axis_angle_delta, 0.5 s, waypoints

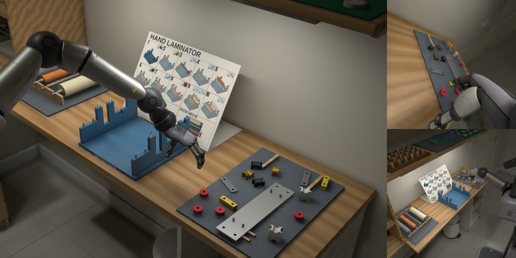R 504 -460 972, 0 0 -100, 20 -98 0, 81, tips 13 -10 103, 18 89 104, 3 90 105, -11 90 102. Base. Camera -464 -999 1779, 74 40 -54, 48 -88 2

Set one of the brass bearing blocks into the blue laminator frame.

position: 0.1 -0.1 -0.1; rotation: 0.58 0.81 0.03 0.1
base: 8.7 -11.8 0.6
